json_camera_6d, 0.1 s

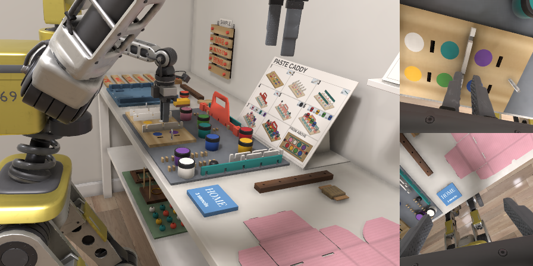R 141 -159 634, -6 93 37, 4 38 -93, 110. L -123 -54 1243, -5 93 37, 41 36 -84, 16. Base. Camera 487, 6 -93 -37
{"right": {"position": [0.141, -0.159, 0.634], "rotation": [0.998, 0.039, 0.056, 0.037, 0.375, -0.926], "gripper": 0.110}, "left": {"position": [-0.123, -0.054, 1.243], "rotation": [0.913, -0.105, 0.395, 0.405, 0.362, -0.840], "gripper": 0.016}, "base": [0.000, 0.000, 0.000]}

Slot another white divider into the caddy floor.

{"right": {"position": [0.141, -0.159, 0.634], "rotation": [0.998, 0.039, 0.056, 0.037, 0.375, -0.926], "gripper": 0.110}, "left": {"position": [-0.097, -0.066, 1.212], "rotation": [0.913, -0.104, 0.395, 0.405, 0.361, -0.840], "gripper": 0.019}, "base": [0.000, 0.000, 0.000]}
